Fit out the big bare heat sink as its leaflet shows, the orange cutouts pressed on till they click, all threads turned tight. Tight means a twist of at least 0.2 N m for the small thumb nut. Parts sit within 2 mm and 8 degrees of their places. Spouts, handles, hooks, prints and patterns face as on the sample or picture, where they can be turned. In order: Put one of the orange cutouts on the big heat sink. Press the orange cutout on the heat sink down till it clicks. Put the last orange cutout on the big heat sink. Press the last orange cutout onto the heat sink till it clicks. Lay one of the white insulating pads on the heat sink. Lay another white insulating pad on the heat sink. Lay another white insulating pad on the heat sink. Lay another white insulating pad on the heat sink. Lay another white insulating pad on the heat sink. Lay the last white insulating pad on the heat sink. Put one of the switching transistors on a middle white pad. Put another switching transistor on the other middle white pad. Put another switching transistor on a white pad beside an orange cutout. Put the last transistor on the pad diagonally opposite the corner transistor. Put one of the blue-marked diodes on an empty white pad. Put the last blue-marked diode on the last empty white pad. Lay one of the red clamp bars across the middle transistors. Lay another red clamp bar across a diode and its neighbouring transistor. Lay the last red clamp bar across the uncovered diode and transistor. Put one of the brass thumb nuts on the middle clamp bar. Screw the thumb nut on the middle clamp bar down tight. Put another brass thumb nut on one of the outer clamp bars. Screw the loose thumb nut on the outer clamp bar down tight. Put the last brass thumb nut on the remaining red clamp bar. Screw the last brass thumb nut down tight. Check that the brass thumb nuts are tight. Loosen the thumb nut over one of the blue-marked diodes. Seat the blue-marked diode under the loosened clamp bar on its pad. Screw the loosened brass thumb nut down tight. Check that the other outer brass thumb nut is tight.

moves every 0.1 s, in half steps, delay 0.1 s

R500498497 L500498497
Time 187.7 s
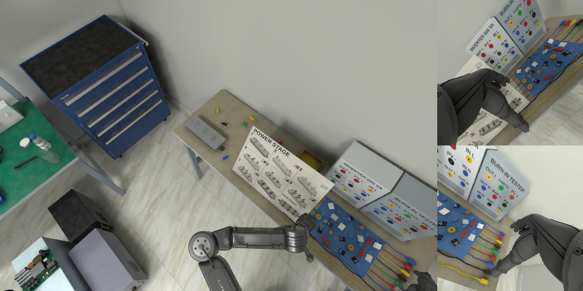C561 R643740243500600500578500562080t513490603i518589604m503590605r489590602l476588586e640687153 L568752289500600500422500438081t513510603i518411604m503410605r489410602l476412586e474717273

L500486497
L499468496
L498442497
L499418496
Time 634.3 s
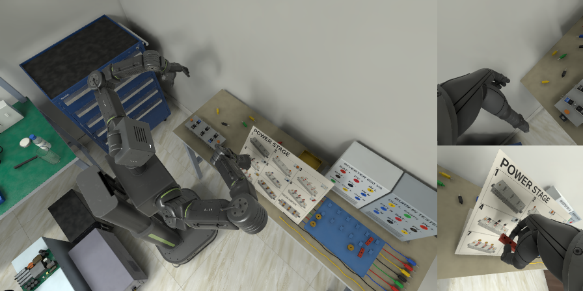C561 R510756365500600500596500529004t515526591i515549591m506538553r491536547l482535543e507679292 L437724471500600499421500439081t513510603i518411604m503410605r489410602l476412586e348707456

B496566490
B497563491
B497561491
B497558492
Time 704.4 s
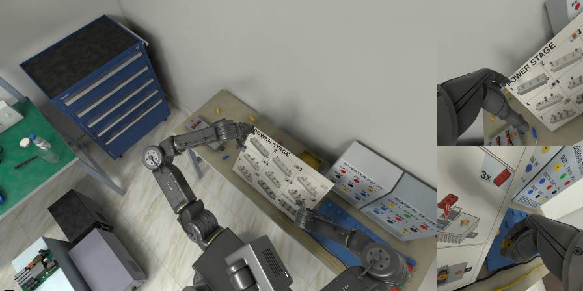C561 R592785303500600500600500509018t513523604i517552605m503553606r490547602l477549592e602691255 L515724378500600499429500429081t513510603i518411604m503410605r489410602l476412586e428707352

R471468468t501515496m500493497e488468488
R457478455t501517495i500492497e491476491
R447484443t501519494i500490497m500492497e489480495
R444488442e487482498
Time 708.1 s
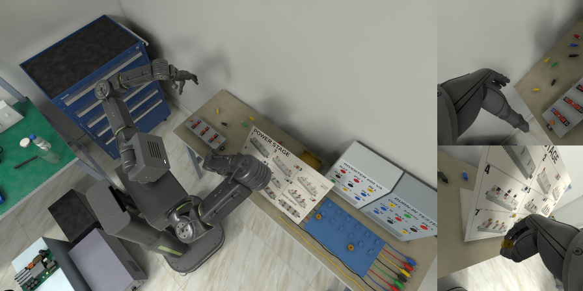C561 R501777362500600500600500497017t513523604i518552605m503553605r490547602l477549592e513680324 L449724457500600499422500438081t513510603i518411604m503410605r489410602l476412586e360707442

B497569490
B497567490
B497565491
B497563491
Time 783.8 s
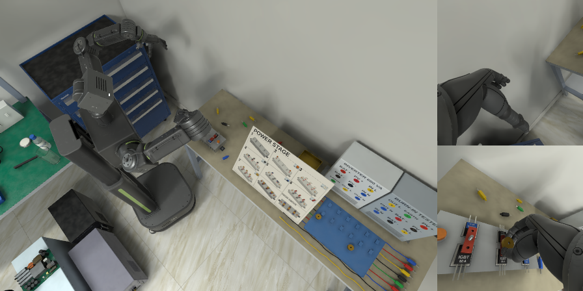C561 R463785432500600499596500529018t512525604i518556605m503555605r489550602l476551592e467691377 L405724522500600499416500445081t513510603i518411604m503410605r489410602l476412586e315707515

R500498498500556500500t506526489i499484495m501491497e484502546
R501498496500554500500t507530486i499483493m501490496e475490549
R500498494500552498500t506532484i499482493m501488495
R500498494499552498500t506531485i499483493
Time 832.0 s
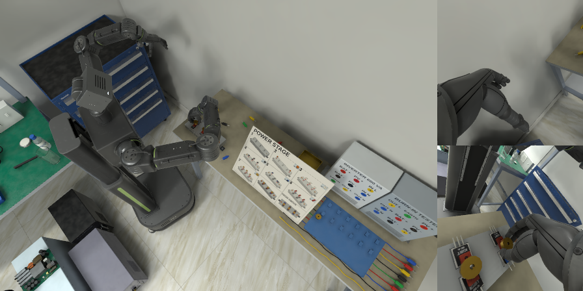C561 R451784444500600500403500526023t512522604i518557605m503557605r489556603l477558592e475723369 L406724523500600499416500446081t513510603i518411604m503410605r489410602l476412586e315707516

R499500498500620498500t501515496i499491498m501495499l500495500e503444429
R499498498500632498500t502518495i499489497m501495499
R499498498502620500500m500495498
R497498497502600500500i499488497m500494498r500499500
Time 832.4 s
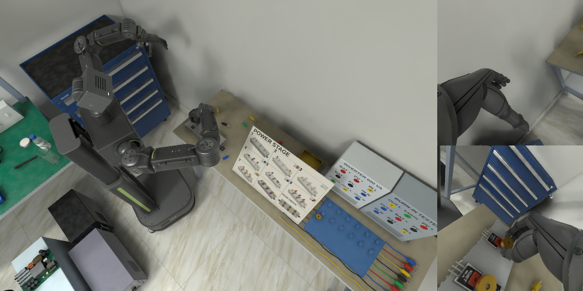C561 R451785444502600499434502575018t512525604i518556605m504555605r489551603l477552592e476716360 L406724523500600500416500446081t513510603i518411604m503410605r489410602l476412586e315707516

R495498497502582500500e485432511
R495500497500582502500e503506488
R495500497500602502500i500488496
R498498500502624499500
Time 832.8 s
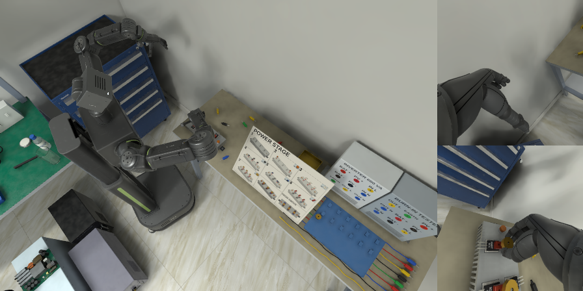C561 R451785444501600498482502598018t511525604i517556606m503555605r489550603l477552592e473703360 L406724523500600499416500446081t513510603i518411604m503410605r489410602l476412586e315707516

R500498500505638497500e509562541
R500498502505640497500e496520585
R500498502502640499500e476468626
R500498502500638498500t505516495e454426649
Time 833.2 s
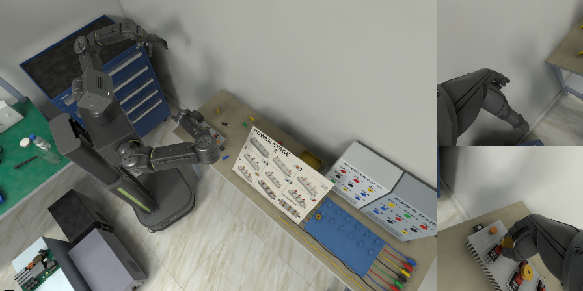C561 R450785444499600499553501585018t511525604i518556605m503555605r489550603l477552592e475714364 L406724522500600500416500446081t513510603i518411604m503410605r489410602l476412586e315707516

R500498500499640496500e429406660
R500498500499640496500e411406651
R500496498497640495500e402420635
R502498499499640498500e406442611
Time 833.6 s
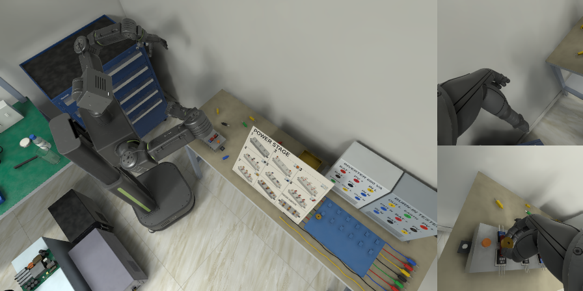C561 R450785445499600500598501521018t512525604i518555605m503554605r489550603l477552592e466700388 L406724523500600500416500446081t513510603i518411604m503410605r489410602l476412586e315707516

R502498499499640498500e414464593
R502498499498628500500e430480572
R500496500498598500500e449492550
R500496500500564500500t503511497i499494498m500498499e468496529
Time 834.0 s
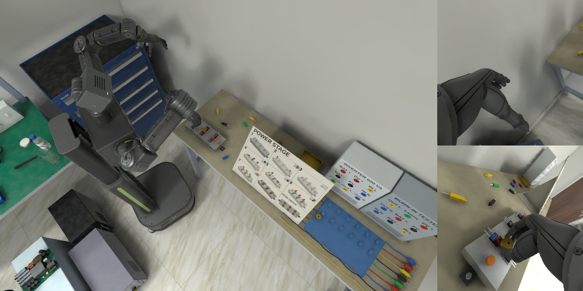C561 R451785445500600500588500452018t512524604i518555605m503554605r489550603l477552592e451692405 L405724523500600500416500446081t513510603i518411604m503410605r489410602l476412586e315707516

R500498498500536500500t501502500i500499500m500499500
Rt501499500i500501500m500501500r500501500l500501500
R499498498t501499500i500501500r500502500l500502500
Rt501499500i500502500m500502500r500503500l500503500
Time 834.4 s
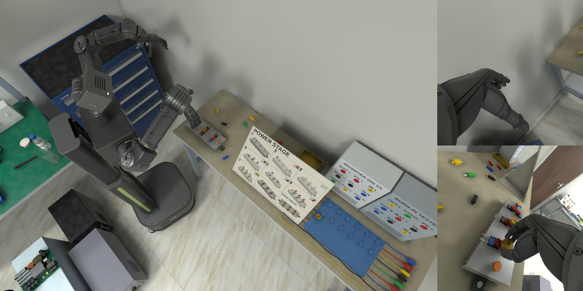C561 R451785445501600500563500423021t510522604i518555605m503555605r489550603l477552592e447692408 L406724523500600500416500446081t513510603i518411604m503410605r489410602l476412586e315707516

Rt501498500i500503500m500502500r500503500l500503500
Rt501494500i500506500m500507500r500509500l500509500
Rt501495500r500510500l500510500
Rr500508500
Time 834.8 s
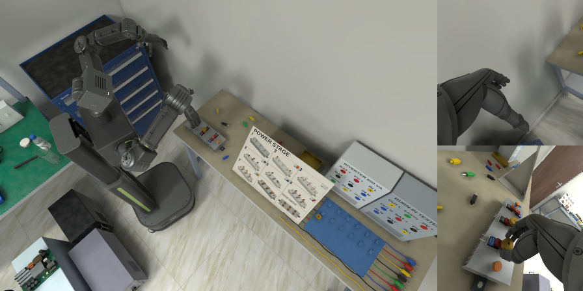C561 R451784445501600500563500422027t512519604i518559605m503558605r489555603l477557592e447692409 L406724523500600499416500446081t513510603i518411604m503410605r489410602l476412586e315707516

Rt501500500m501500500l500503499
Rt501500500m501500500l500501500
hold
Rm500501500
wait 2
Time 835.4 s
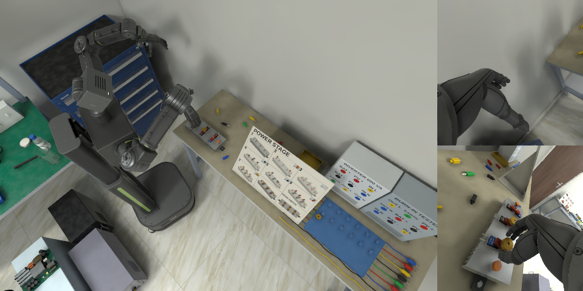C561 R451785445500600500563500422034t513516604i518562605m504563605r489563603l476565592e447692409 L406724523500600499416500446081t513510603i518411604m503410605r489410602l476412586e315707516

R499500496500486500500
R499500496500466500500e513502489
R499500496500430500500e531506472
R499498498500398500500e544504455
R499498498500374500500
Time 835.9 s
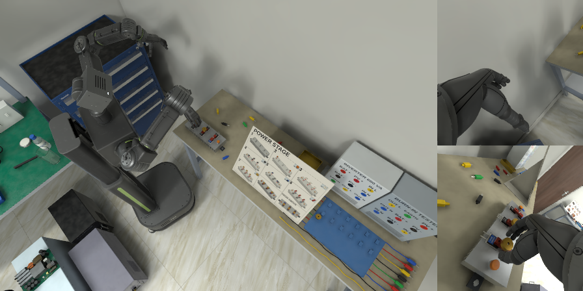C561 R451785445500600500571499430034t513516604i518562605m504563605r489563603l476565592e449692407 L406724523500600499416500446081t513510603i518411604m503410605r489410602l476412586e315707516

R499498498500366500500
R497498497500364502500e542484428
R495498497500362502500e569514401
R497498495501362502500e583534376
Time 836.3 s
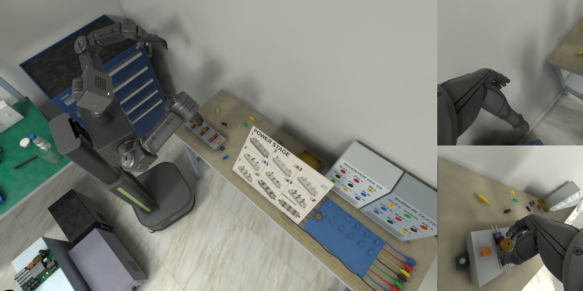C561 R451785445500600499600500504034t513516604i518562605m504563605r489563603l476565592e456689397 L406724523500600499416500446081t513510603i518411604m503410605r489410602l476412586e315707516

R499498496501362502500e585558358
R501500494502364500500e572564355
R501500494502364500500e553560365
R501500494502366500500e532544390
